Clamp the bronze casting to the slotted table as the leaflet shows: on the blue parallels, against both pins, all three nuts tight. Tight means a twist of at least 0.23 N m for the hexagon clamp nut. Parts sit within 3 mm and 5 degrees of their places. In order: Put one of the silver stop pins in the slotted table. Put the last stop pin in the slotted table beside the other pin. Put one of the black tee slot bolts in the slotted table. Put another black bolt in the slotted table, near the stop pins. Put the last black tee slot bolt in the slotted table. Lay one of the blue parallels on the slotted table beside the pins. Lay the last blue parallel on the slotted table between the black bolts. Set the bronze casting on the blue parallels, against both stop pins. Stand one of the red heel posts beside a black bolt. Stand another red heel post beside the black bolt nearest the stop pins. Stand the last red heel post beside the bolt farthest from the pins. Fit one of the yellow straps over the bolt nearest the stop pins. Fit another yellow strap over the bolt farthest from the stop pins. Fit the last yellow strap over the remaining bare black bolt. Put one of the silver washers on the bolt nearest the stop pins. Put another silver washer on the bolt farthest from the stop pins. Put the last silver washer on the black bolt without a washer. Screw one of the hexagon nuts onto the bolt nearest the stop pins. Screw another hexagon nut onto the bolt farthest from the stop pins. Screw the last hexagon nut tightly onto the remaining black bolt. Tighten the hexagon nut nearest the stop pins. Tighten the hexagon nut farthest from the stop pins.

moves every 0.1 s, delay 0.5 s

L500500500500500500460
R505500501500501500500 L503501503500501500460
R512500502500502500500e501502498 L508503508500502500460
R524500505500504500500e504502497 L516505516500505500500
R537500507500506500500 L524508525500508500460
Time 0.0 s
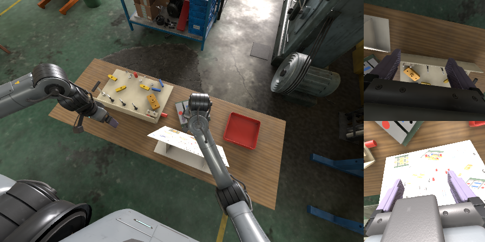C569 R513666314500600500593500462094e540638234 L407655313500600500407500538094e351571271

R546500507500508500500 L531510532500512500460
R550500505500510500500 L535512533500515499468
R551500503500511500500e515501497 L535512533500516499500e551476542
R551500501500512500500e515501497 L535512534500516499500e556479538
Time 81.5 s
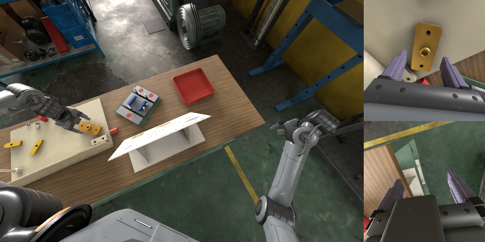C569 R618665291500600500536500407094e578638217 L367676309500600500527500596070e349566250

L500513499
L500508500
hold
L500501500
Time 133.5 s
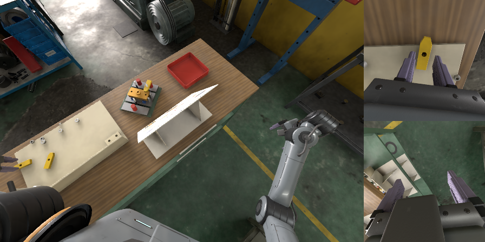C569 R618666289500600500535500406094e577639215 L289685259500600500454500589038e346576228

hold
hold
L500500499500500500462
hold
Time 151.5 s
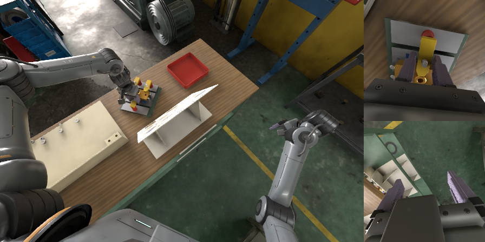C569 R618666289500600500535500406094e577639215 L431676348500600500404500526036e387571301

L449508484
L450510484
L450510485
L449510485
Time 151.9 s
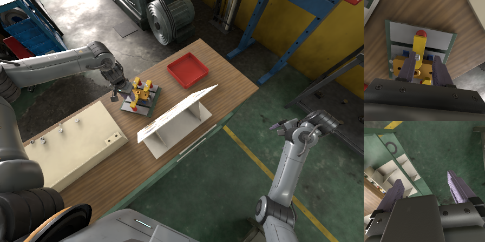C569 R618666289500600500535500406094e577639215 L425668346500600500404500526036e381567296

L449510485
L450510484
L450510484
L449510484
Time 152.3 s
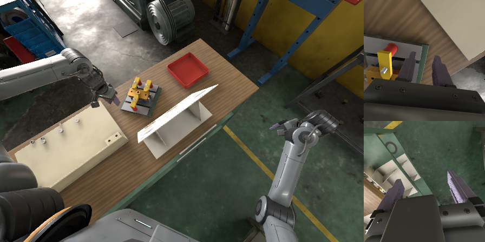C569 R618666289500600500535500406094e577639215 L403671340500600500404500526036e367569284

L449510485
L450510485
L451509486
L459508488
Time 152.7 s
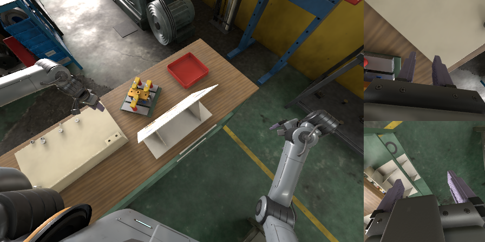C569 R618666289500600500535500406094e577639215 L381675333500600500404500526036e359570272

L471506491
L485503495
L494501498
hold
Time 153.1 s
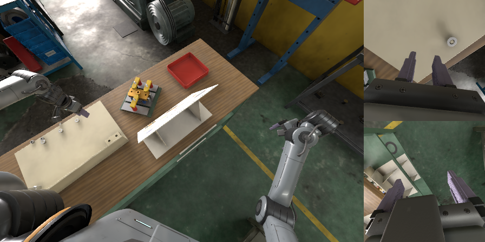C569 R618666289500600500535500406094e577639215 L358680326500600500404500527036e354570264

hold
L500504500500500500497
L500509500
L501514500
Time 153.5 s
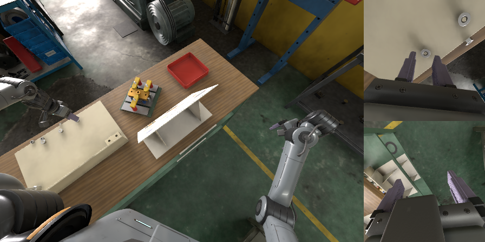C569 R618666289500600500535500406094e577639215 L345683322501600500404501527036e353570261

L501515501
L500512500
L500508500
hold
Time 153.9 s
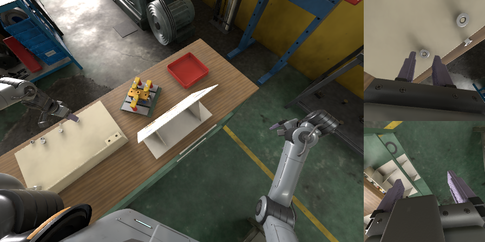C569 R618666289500600500535500406094e577639215 L344683322500600500404500526036e353571262

hold
L499500500
hold
L500500500500500500467
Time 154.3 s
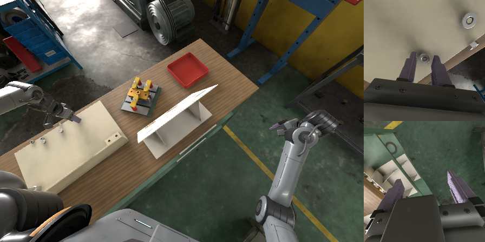C569 R618666289500600500535500406094e577639215 L344689322500600500404500527033e355572265

hold
hold
hold
hold
hold
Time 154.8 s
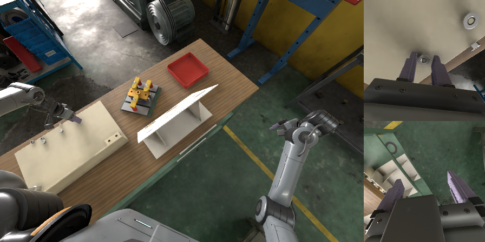C569 R618666289500600500535500406094e577639215 L344690322500600500404500526033e355572266

L500499500
L500494500
L503490501
L513489507
L526491513
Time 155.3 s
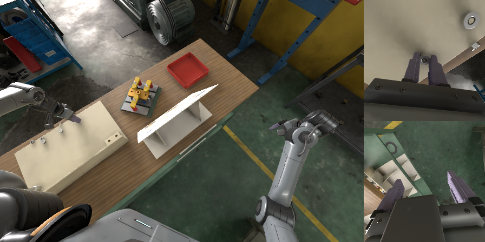C569 R618666289500600500535500406094e577639215 L344690322500600500404500526022e355572266

L537491518
L544490522
L546489523
L547489522
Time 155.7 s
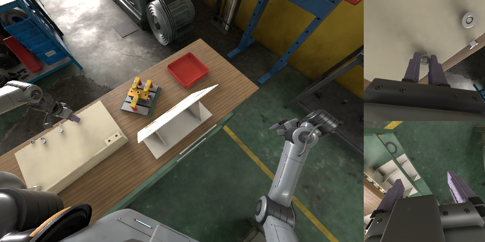C569 R618666289500600500535500406094e577639215 L345688322500600500404500526022e354571264

L547489522
L547488523
L546488523e519497527
L546489523
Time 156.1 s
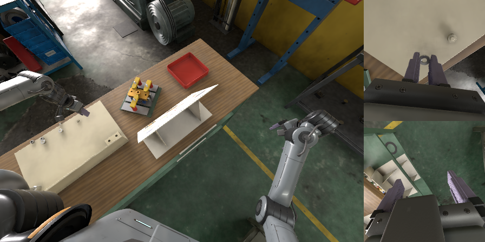C569 R618666289500600500535500406094e577639215 L360683329500600500404500526022e356571268

L547488523
L547489522
L546489523
L546489523
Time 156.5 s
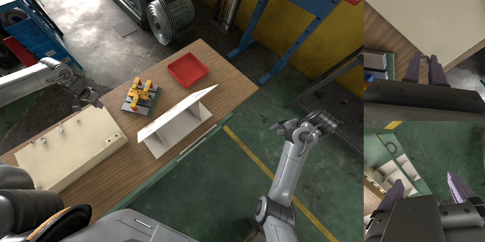C569 R618666289500600500535500406094e577639215 L383678341500600500404500526022e362572278

L547488523
L547488523
L547489523e540496524
L546489522e542495522
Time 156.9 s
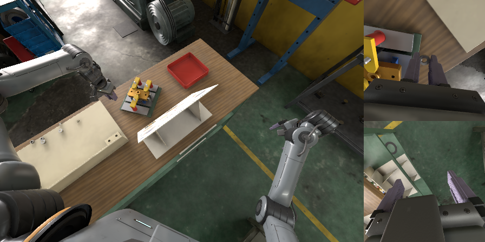C569 R618666289500600500535500406094e577639215 L401673349500600500404500526022e373571290

L545489522
L542490521
L532492516
L520495510
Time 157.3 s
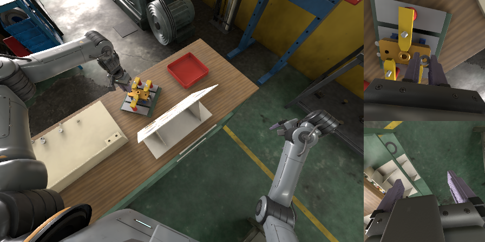C569 R618666289500600500535500406094e577639215 L425667361501600500404501526022e388571301

L509498505
hold
hold
L500506499
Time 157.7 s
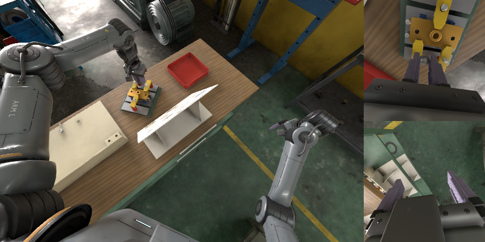C569 R618666289500600500535500406094e577639215 L444663370500600500404500526022e407570310

L500512499
L499517500
L499518500
L500514500
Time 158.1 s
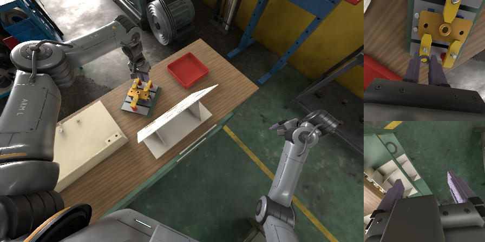C569 R618666289500600500535500406094e577639215 L447662372500600500404500526022e414570311

L500509500
L499506500
L499506500
L500507500
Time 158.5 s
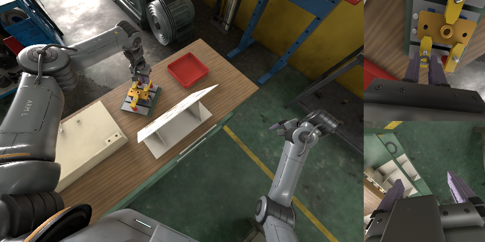C569 R618666289500600500535500406094e577639215 L447668372500600500404500526022e414572311

L500508500
L500505500
hold
hold
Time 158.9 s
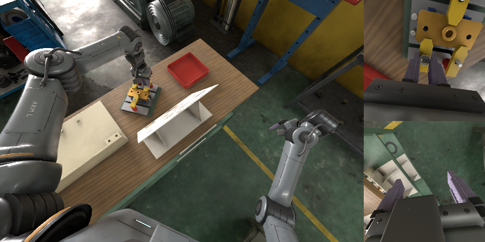C569 R618666289500600500535500406094e577639215 L447671372500600500404500526022e415575311

hold
L500500500500500500511
hold
hold
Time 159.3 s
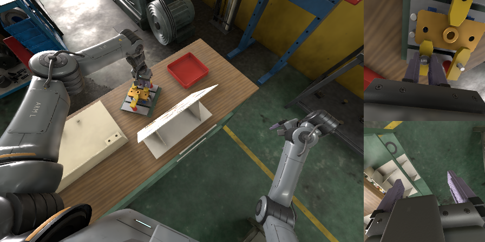C569 R618666289500600500535500406094e577639215 L447674372500600500404500526022e416576311

hold
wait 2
L500498500
L500492500
L498485499
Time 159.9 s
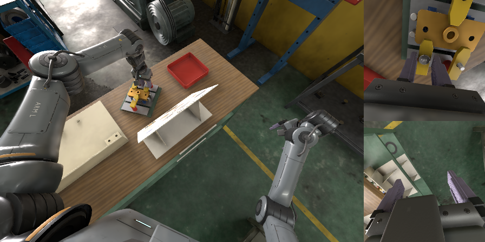C569 R618666289500600500535500406094e577639215 L447674372500600500404500526033e416576311

L488485494
L476489487e468487493
L465496481
L457502477
L454505475
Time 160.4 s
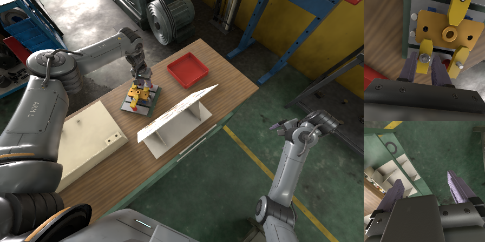C569 R618666289500600500535500406094e577639215 L447673372500600500404500526033e416576311

L454506474
L455506475
L454506475
L454506475
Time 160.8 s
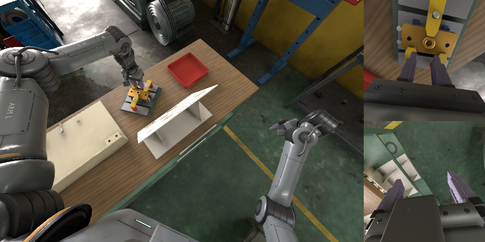C569 R618666289500600500535500406094e577639215 L435668366500600500404500526033e403571308

L454507475
L454507475
L454506474
L454506475
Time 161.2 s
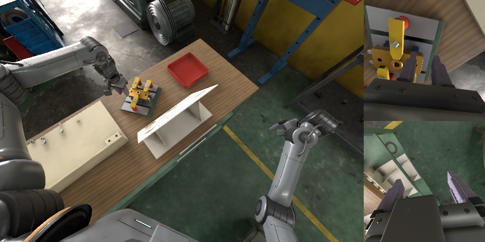C569 R618666289500600500535500406094e577639215 L415671354500600500404500526033e383571298

L454506475
L454506475
L454506475
L454506475
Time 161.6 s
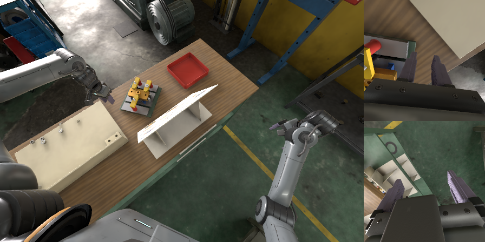C569 R618666289500600500535500406094e577639215 L394674343500600500404500526033e368571285

L454506475
L454506475
L453506475e492501477
L454506474
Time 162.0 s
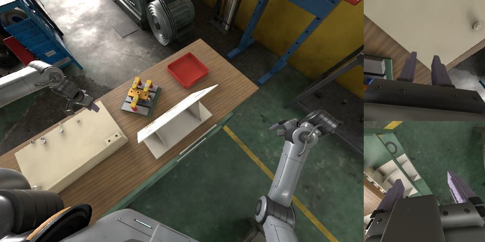C569 R618666289500600500535500406094e577639215 L373676332501600500404500526033e358571271

L455506475
L455506475
L458506478
L468504483
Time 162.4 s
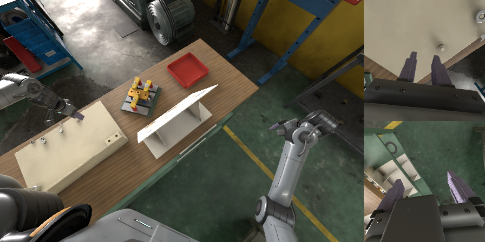C569 R618666289500600500535500406094e577639215 L355679322501600500404500526033e352569260

L480502489
L491501495
hold
hold
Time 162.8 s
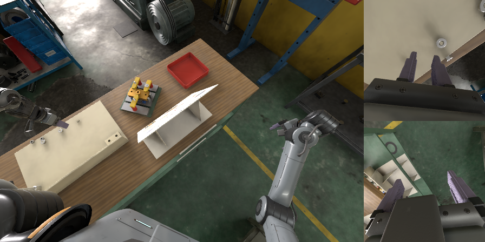C569 R618666289500600500535500406094e577639215 L333681310501600500404501526033e349569252

hold
hold
L500505501
L500510501
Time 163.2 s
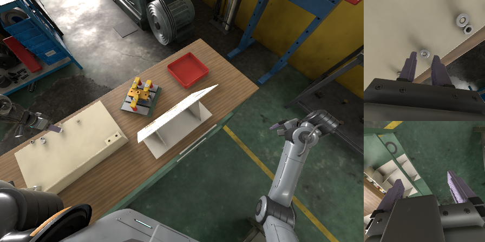C569 R618666289500600500535500406094e577639215 L325682306501600500404501527033e349568250

L501514500
L500515500
L500512500
L500508500
L500504500
hold
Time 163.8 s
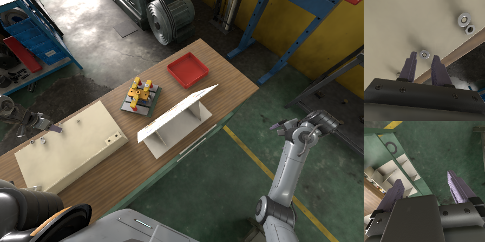C569 R618666289500600500535500406094e577639215 L325685306501600500404500527033e349569252

hold
L500500500500500500467
hold
hold
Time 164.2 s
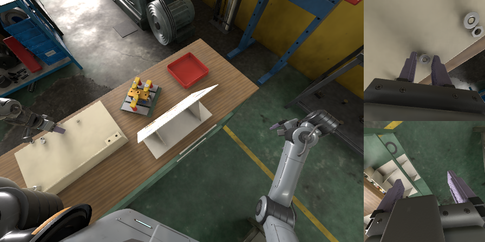C569 R618666289500600500535500406094e577639215 L325690306500600500404500526033e350570255

hold
hold
hold
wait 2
L500499500
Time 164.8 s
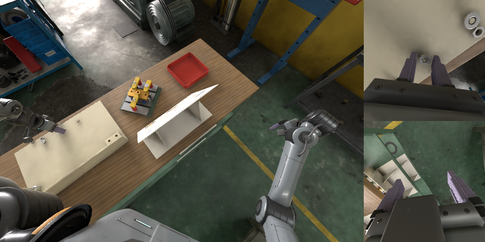C569 R618666289500600500535500406094e577639215 L325690306500600500404500526033e351570256

L500494500
L503489502
L512489508
L523492516
L533492523
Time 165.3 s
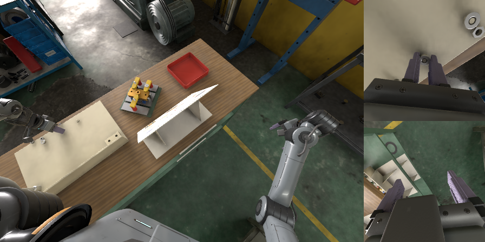C569 R618666289500600500535500406094e577639215 L325690306500600500404500526022e351570256

L540491528
L543490530
L543489530
L542490529
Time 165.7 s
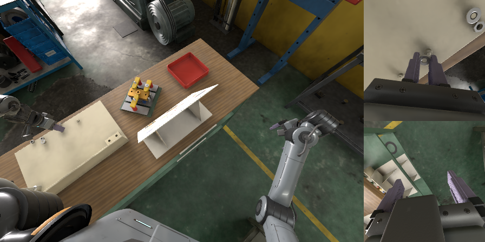C569 R618666289500600500535500406094e577639215 L329686308500600500404500526022e350569254

L542490529
L543490529
L543489530
L543490529e517500529
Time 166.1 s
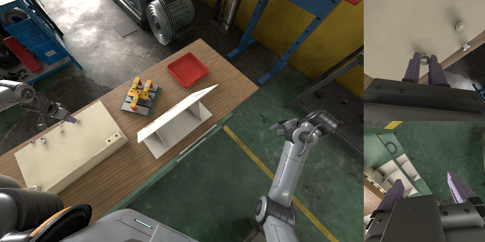C569 R618666289500600500535500406094e577639215 L344683319500600500404500526022e352570259

L543490529e520496531
L542489530e522498530
L542489530e524500530
L542490528
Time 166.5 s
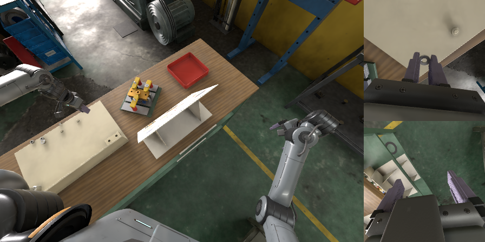C569 R618666289500600500535500406094e577639215 L363678332500600500404500526022e356571269

L543490529
L543490529
L543490530
L542490529
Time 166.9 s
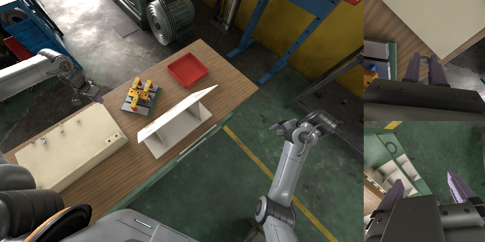C569 R618666289500600500535500406094e577639215 L382674345500600500404500526022e365571282

L542490529
L541490529e546496525
L539490527
L529492520
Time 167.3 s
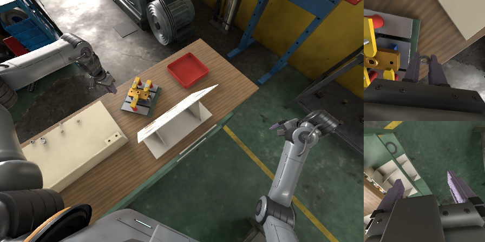C569 R618666289500600500535500406094e577639215 L401669358500600500404500526022e378570294

L518496512
L508498506
hold
L500500500
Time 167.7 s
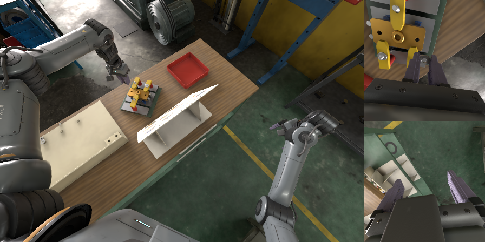C569 R618666289500600500535500406094e577639215 L422664372500600500404501526022e397570306

hold
L500501500
L500506500
L499512500
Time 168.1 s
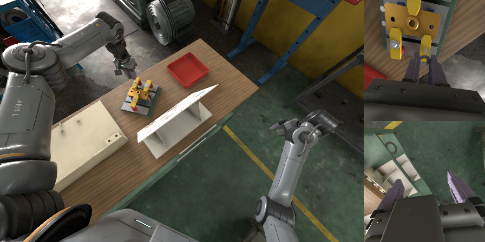C569 R618666289500600500535500406094e577639215 L429662377500600500404500526022e409570310

L499517499
L499518499
L499514500
L499509500
